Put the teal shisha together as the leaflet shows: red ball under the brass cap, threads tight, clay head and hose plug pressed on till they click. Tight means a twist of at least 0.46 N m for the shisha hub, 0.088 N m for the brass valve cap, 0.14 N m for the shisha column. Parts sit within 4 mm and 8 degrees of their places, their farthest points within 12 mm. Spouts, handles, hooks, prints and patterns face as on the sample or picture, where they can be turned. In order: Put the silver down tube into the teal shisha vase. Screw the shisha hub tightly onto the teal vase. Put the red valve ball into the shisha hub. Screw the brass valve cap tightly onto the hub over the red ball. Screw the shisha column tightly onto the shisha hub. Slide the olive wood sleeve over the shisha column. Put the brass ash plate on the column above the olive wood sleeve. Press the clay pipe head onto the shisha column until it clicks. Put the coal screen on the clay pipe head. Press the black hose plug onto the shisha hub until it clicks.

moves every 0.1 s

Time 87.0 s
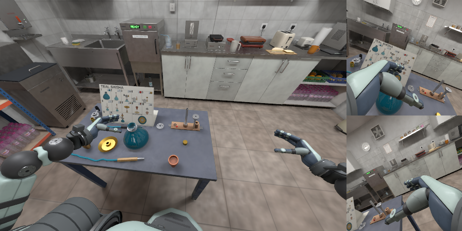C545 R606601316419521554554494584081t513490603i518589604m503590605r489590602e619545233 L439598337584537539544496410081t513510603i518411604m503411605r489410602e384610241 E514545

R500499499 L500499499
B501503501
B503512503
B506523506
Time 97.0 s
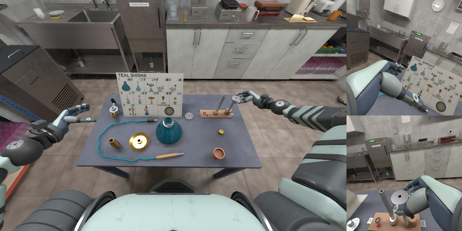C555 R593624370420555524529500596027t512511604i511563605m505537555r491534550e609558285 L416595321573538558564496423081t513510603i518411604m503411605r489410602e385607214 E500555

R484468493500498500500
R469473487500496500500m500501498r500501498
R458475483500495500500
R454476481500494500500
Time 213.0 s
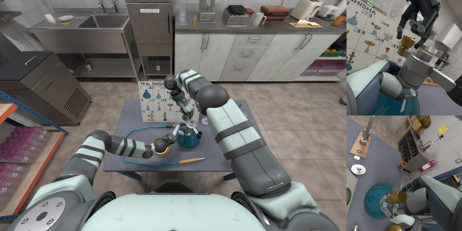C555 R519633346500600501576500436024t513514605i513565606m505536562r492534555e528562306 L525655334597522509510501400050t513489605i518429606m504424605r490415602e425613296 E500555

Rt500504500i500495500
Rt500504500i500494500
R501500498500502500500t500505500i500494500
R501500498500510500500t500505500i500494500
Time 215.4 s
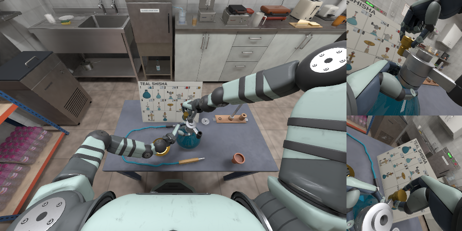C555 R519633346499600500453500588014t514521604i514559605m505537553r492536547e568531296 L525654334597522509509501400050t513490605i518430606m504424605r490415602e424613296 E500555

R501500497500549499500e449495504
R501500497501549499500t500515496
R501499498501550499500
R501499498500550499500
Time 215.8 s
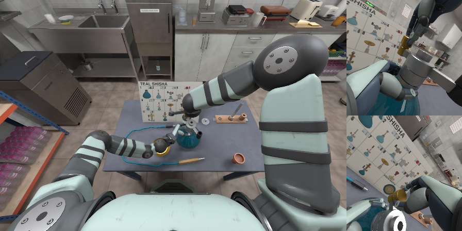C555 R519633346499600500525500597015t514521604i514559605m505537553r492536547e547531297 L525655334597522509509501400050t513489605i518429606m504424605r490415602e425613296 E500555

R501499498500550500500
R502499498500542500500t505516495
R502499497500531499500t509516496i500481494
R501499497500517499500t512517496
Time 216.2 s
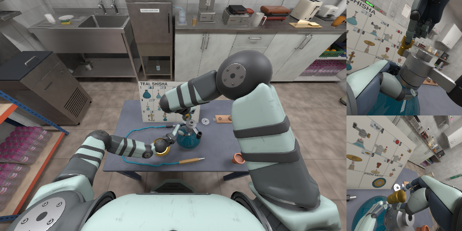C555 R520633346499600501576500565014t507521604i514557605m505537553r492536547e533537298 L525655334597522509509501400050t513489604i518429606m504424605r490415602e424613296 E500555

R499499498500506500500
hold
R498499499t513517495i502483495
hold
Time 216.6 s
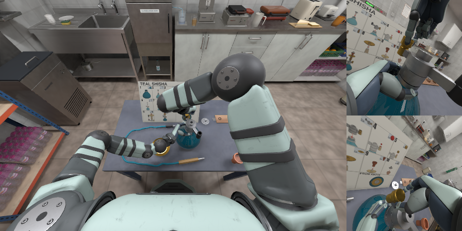C555 R519633346500600501579500561013t510521604i512556605m505537553r492536547e531538298 L525655335597523509509501400050t513489605i518429606m504424605r490415602e424613297 E500555

R497499501500502500500
R497499502500513500500
R497499502500525500500
R497499502501520501500
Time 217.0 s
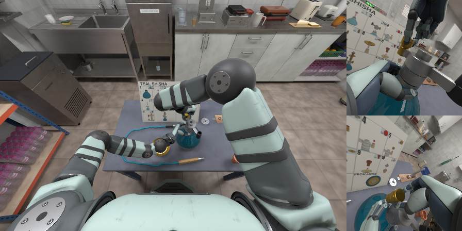C555 R520633346500600500589500545012t509522604i513555605m505537553r492536547e528542299 L525655335597523510510501400050t513489604i518429606m504424605r490415602e424613297 E500555

R497499502501508501500
hold
Rt514516495i502486495
Rt511513497i501489497
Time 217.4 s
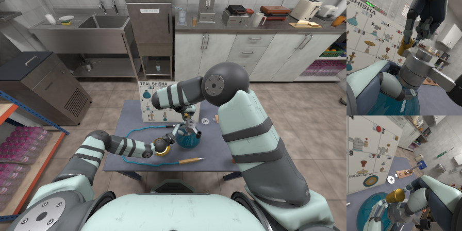C555 R519633346500600501592500539011t508522603i513555605m505537553r492536547e527543300 L525655335597523509509501400050t513489604i518429606m504424605r490415602e424613297 E500555

Rt504505499i500496499
Rt500499500i500501500
hold
Rt502499500
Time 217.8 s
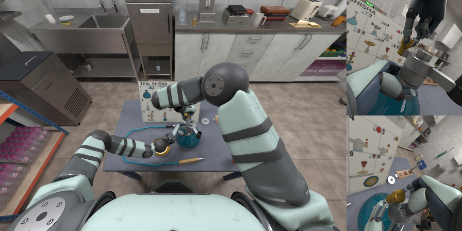C555 R519633346499600501592500539014t505520603i512557605m505537553r492536547e527543299 L525655335597522509509501400050t513489604i518429606m504424605r490415602e424613297 E500555

R499499501500500500500t503499500i501500500
Rt503498500i501501500
Rt504494500i501506500m500499502r500499502
Rt506490501i500510500m500500505r500499504
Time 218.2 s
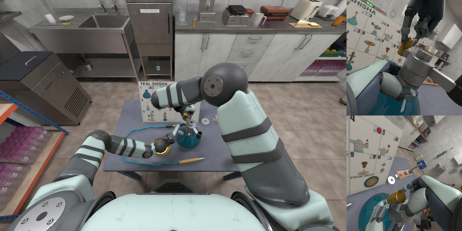C555 R519633346499600501592500538019t508517603i513560605m505537554r492536547e527543299 L525655334597522509509501400050t513489604i518429606m504424605r490415602e424613297 E500555

Rt505491501i499510500m500499506r500499505
Rt502495501i499506500m500500505r500499505
Rt501499500m500500504r500499504
Rm500500503r500499503
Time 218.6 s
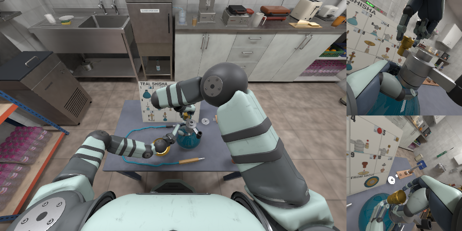C555 R519633346500600501592500539031t512509604i512569605m505537560r492534553e527543299 L525655334597522509509501400050t513489604i518429606m504424605r490415602e425613296 E500555

hold
R501500499500499500500r500500501
R501500499500490500500 Lt498473494r499506501
R501499499500479500500
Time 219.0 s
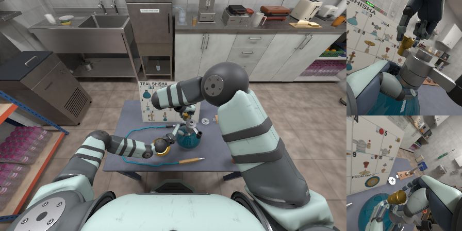C555 R519633346500600501590500544031t513510604i512569605m505536562r492534555e528542299 L525655334597522509510501400050t514489604i518429606m504424605r490415602e425613296 E500555

R501499498500465500500
R501499498500453500500e532478497
R501499498500448501500
R501500499500447501500
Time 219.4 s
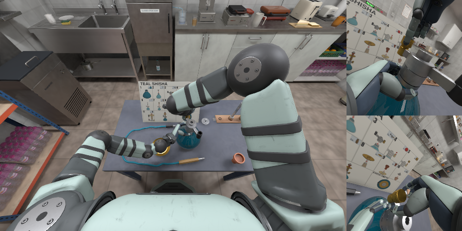C555 R519633346499600500545500589031t513510604i512569605m505536562r492534555e541533297 L525654335597522510510501400050t514489604i518429606m504424605r490415602e425613297 E500555

R501500499500448500500
R501499499500450500500
R501499499500451500500
R500499499500451501500
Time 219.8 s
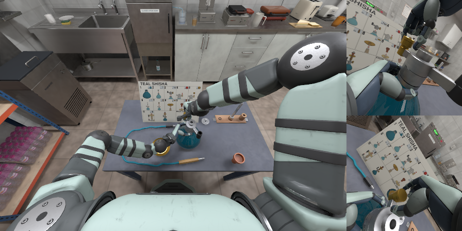C555 R519633346500600500471500596031t513510604i512569605m505536562r492534555e563530296 L525655335597522510510501400050t514489604i518429606m504424605r490415602e424613297 E500555

R500500500500450501500
R500500500500447500500
R500499500500446500500
R500499500500446500500
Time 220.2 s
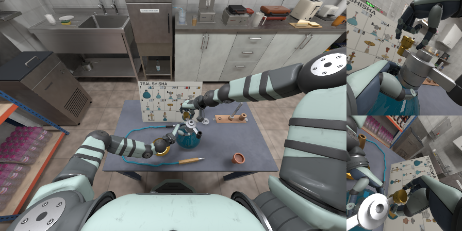C555 R519633346500600500412500548030t513510604i512569605m505536562r492534555e575535297 L525655335597523510510501400050t514489604i518429606m504424605r490415602e424613297 E500555

R500500500500452500500
R500500499500463500500
R500499498500476500500
R500499498500490500500
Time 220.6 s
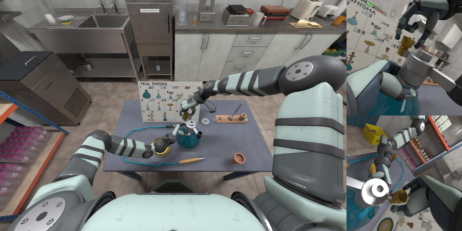C555 R519633346500600500400500493030t513510604i512569605m505536562r492534555e571541301 L525655334597522510510501400050t514489604i518429606m504424605r490415602e424613296 E500555

hold
hold
hold
hold
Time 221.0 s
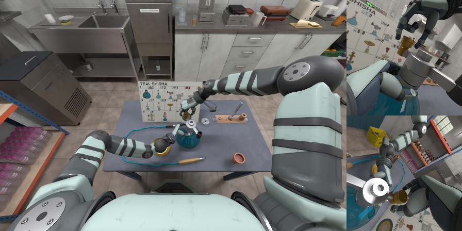C555 R519633346500600500400500491030t513510604i512569605m505536562r492534555e571541302 L525655334597522510510501400050t514489604i518429606m504424605r490415602e424613296 E500555

hold
R498500499
hold
hold
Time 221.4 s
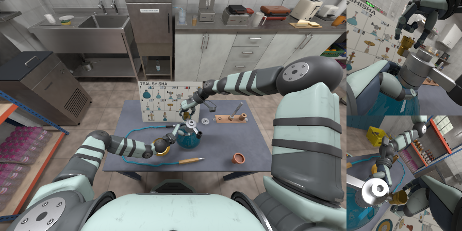C555 R519633346500600500400500491030t513510604i512569605m505536562r492534555e571541302 L525655334597522510510501400050t514489604i518429606m504424605r490415602e424613296 E500555

hold
R499499500t500504500i500496500
R499498501t500505500i500495500
Rt500505500i500495500
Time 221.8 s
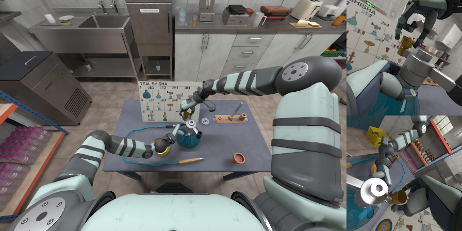C555 R519633347500600500400500491026t513512604i512566605m505536562r492534555e570541302 L525655334597522510510501400050t514489604i518429606m504424605r490415602e424613296 E500555

R499499499t500504500i500495500
Rt500504500i500495500
Ri500495500
Rt500504500i500495500
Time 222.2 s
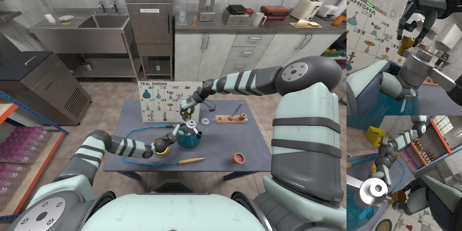C555 R519633347500600500400500491019t513517604i512561605m505536562r492534555e570541302 L525655334597522510510501400050t514489604i518429606m504424605r490415602e424613296 E500555

R500499499500503500500t500499500i500495500
R500499499500517500500i500497500
R500500499500532500500t500507499i501493498e515493492
R500499498500539500500t501515497i502487496m500500498r500500498
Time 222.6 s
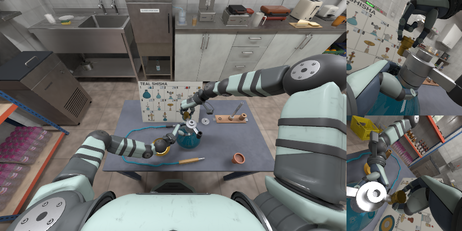C555 R518633347500600500401500517018t512516604i513557605m505536562r492534555e574539300 L525655334597522509509501400050t514489604i518429606m504424605r490415602e424613296 E500555

R501499498500538500500t502517496i502485495m500500497
R500499499501524500500t504516496r500500497
Rt507517496i502483495m500500497
Rt509517496r500500498
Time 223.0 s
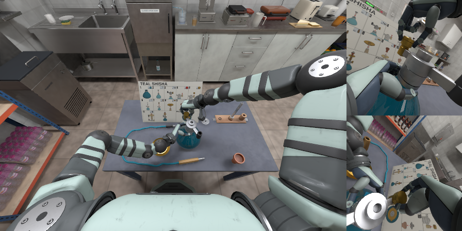C555 R519633347500600500414499550015t507519604i514556605m505536559r492534552e576536297 L525655334597522509509501400050t514489604i518429606m504424605r490415602e424613296 E500555

Rm500500497r500500498
Rt510518496i501484495r500500498
hold
Rt505509499i500492498
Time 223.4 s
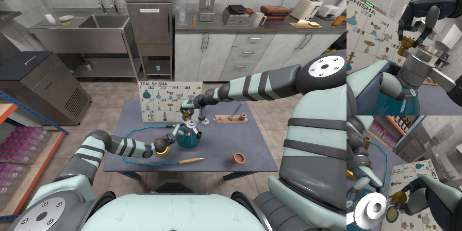C555 R518633347500600500413499550015t508518604i513556605m506536556r492534550e576536297 L525655334597522509509501400050t513489604i518429606m504424605r490415602e424613296 E500555

Rt499500500i501500500m500500501r500500501
Rt500499500i501501500
hold
Rt501499500i500501500
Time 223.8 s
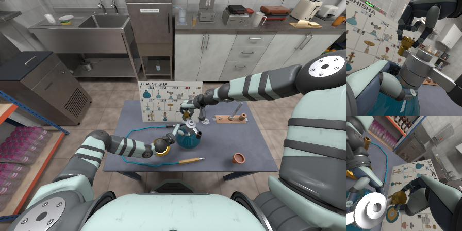C555 R518633347500600500413499550018t507517604i514558605m506536557r492534551e575536297 L525655334597522509509501400050t514489604i518429606m504424605r490415602e424613296 E500555

hold
Rt501495500i500505500
Rt503492500i499511500m500500503r500500502
Rt504494500m500500504r500500503
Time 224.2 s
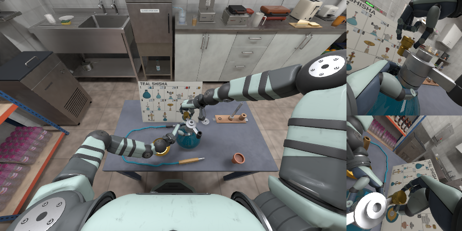C555 R518633347500600500414499550025t509513604i514564605m506536558r492534551e575536297 L525655334597522509509501400050t514489604i518429606m504424605r490415602e424613297 E500555

Ri499505500m500500504r500500503
Rr500500503
Rt501500500m500500502
hold
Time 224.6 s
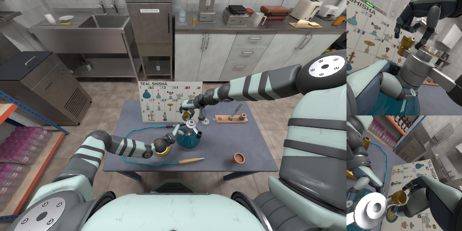C555 R518633347500600500414499550030t512510604i513569605m505536562r492534555e575536297 L525655334597522509509501400050t514489604i518429606m504424605r490415602e424613296 E500555

hold
R500488499
R502477499500501500500
R514472502500504500500
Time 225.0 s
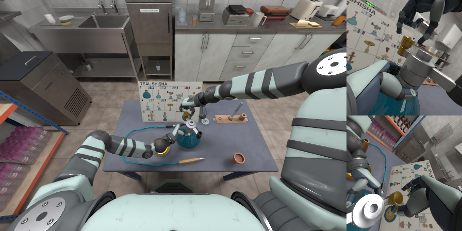C555 R519628347499600500414499551030t512510604i513569605m505536562r492534555e576533295 L525655334597522509509501400050t514489604i518429606m504424605r490415602e424613296 E500555

R527474507500506500500
R540485511500508500500
R548497513500509500500
R550504514500508500500
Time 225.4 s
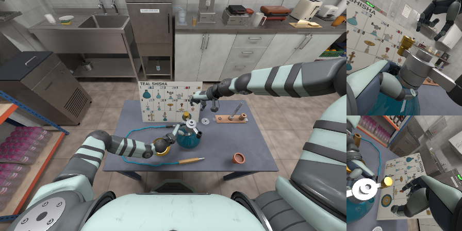C555 R535622352499600500420499560030t512510604i513569605m505536562r492534555e585530289 L525655335597522510510501400050t514489604i518429606m504424605r490415602e424613297 E500555

R550506514500508500500
R551507514500508500500
R550506514500507500500
R550506514500507499500
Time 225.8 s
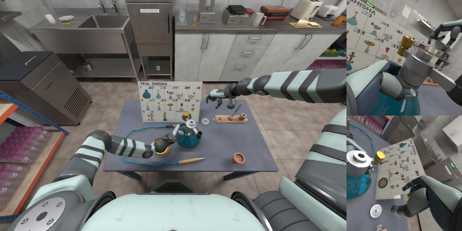C555 R557625358499600500428499569030t512510604i513569605m505536562r492534555e593535287 L525655334597523510510501400050t514489604i518429606m504424605r490415602e424613297 E500555

R550505514500506499500
R550504513500505500500
R551504513500505500500 Lt499473494i499517498r500506501
R550505513500505500500
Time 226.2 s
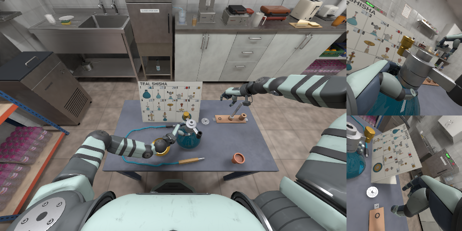C555 R580627364500600500433500575030t512510604i513569605m505536562r492534555e599541286 L525655334597523510510501400050t514489604i518429606m504424605r490415602e424613297 E500555

R550505513500504500500
R548505513500504500500
R546505512
R537503509500502499500
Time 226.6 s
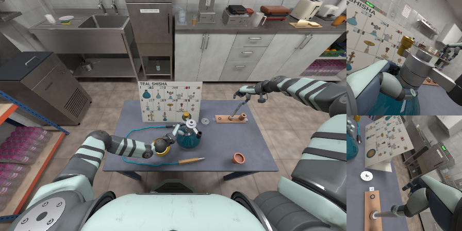C555 R601630370499600500437500578030t512510604i513569605m505536562r492534555e602552289 L525655334597523510510501400050t514489604i517430606m504424605r490415602e424613297 E500555

R527502506501503499500
R514500503501502500500
hold
hold
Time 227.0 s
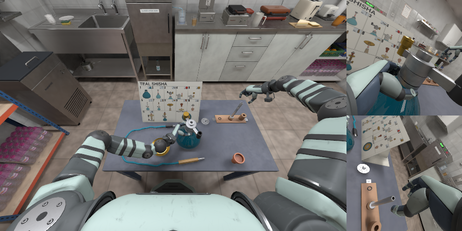C555 R609630372499600500439500579030t512510604i513569605m505536562r492534555e603558290 L525655334597523510510501400050t514489604i517430606m504424605r490415602e424613296 E500555

hold
hold
hold
hold
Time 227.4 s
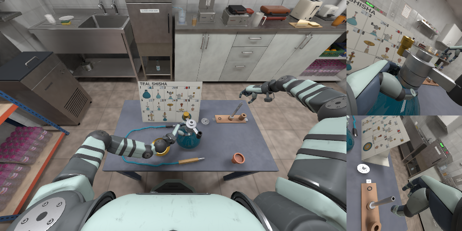C555 R609630372500600500439500579030t512510604i513569605m505536562r492534555e603557290 L525655334597523510509501400050t514489604i517430606m504424605r490415602e424613296 E500555

R498498499
hold
hold
hold
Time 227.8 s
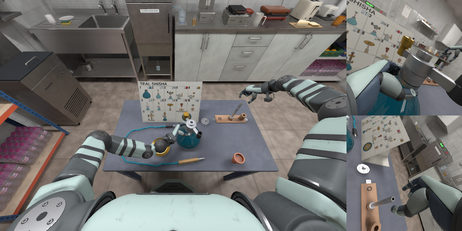C555 R609630372500600500439500579030t512510604i513569605m505536562r492534555e603557290 L525655334597523509509501400050t514489604i517430606m504424605r490415602e424613297 E500555

R498508499t501504501i500497500
R498517499t501506501i500495500
R498520499500499499500
R499519499t500501500i500499500
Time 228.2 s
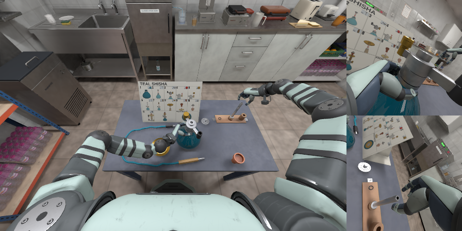C555 R608636373500600500439500579023t513515605i513565605m505536562r492534555e603561291 L525655334597523509509501400050t514489604i517430606m504424605r490415602e424613297 E500555

R499517499t500506499i500494499m500500499r500500499
R499513498t500501500i500499500m499500500r499500500
R498506498t500505499i500495499r499500500
Rt500499500i500501500r500500501
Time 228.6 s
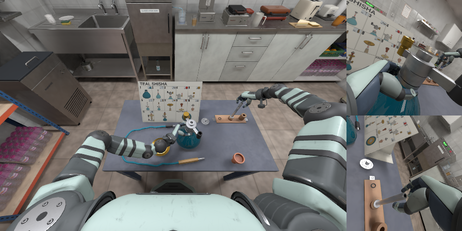C555 R608642372500600500438500579018t513518604i513561605m505536562r491534555e603565292 L525655334597523509509501400050t514489604i517430606m504424605r490415602e424613296 E500555

hold
R499499499 Lt498473494i501516498
hold
Rt500502500m501500500
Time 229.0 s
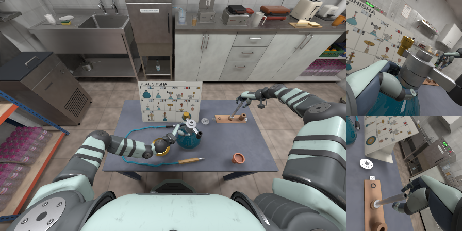C555 R608643373500600500438500579020t513517604i513562605m505536562r492534556e603565293 L525655334597523509509501400050t514490604i517430606m504424605r490415602e424613296 E500555

Rt500505500i500496500
hold
Rt500504500
Rt500504500i500496500
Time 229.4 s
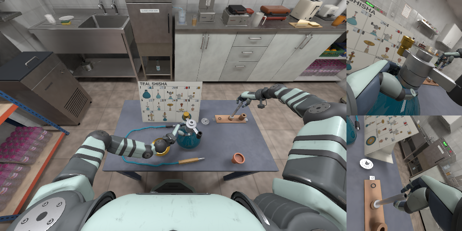C555 R608643373500600500438500579013t513522604i513559605m506536562r492534556e603565292 L525655334597523509509501400050t514490604i517430606m504424605r490415602e424613296 E500555

Rt500504500
Rt500504500i500497500
Rt500504500i500496500
Rt500504500
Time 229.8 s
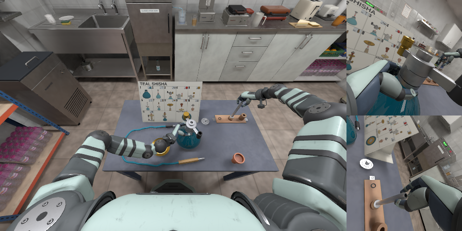C555 R608643373500600500438500579007t513526604i513555605m506536562r492534556e603565292 L525655334597523509509501400050t514490604i517430606m504424605r490415602e424613296 E500555

Rt500504500i500496500
Rt500501500i499500500
Rt500506498i500494498m500500499r500500499
Rt501513496i502488496m500500497r500500497
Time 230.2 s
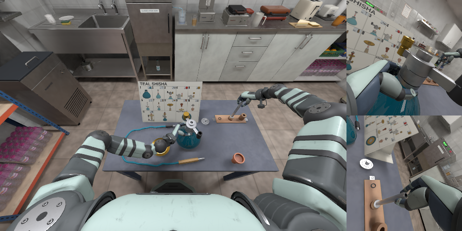C555 R608643373500600500438500579004t513528605i513553605m506536562r492534556e603565292 L525655334597523509509501400050t514490604i517430606m504424605r490415602e424613296 E500555

Rt502516494i503484494
R499497499m500500497r500500497
R499488499t501516494i502484494m500500497r500500498
R499477499r500500498
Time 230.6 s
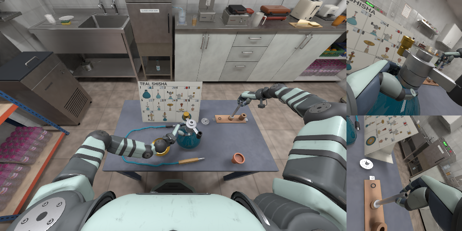C555 R608641372500600500438500579002t513529604i513552605m506536558r492534552e603564292 L525655334597523509509501400050t514490604i518430606m504424605r490415602e424613296 E500555

R497469498m500500497r500500498
R495466497500498500500r500500498
R487466493501492499500
R480469489502486498500m500500498r500501498
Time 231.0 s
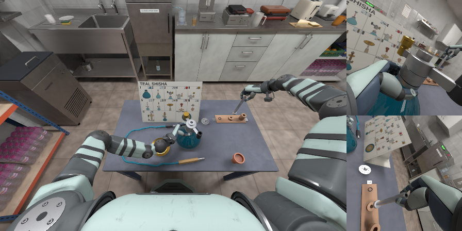C555 R606628371501600501435500576002t513529604i513552605m506536555r492534550e602554289 L525655334597523509509501400050t514490604i518430606m504424605r490415602e424613296 E500555

R475471488502483498500
R474474487502482498500
R473475487502481498500m500501499r500501498e496483495
R473475487502481498500
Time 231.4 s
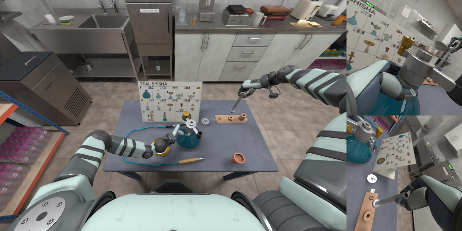C555 R596617367503600505417500555002t513529604i513552605m506537554r492535548e601544286 L525655334597523509509501400050t514490604i518430606m504424605r490415602e424613296 E500555

R475477487502481498500
R476479487502482498500
R476481488502482498500
R476483488502481498500
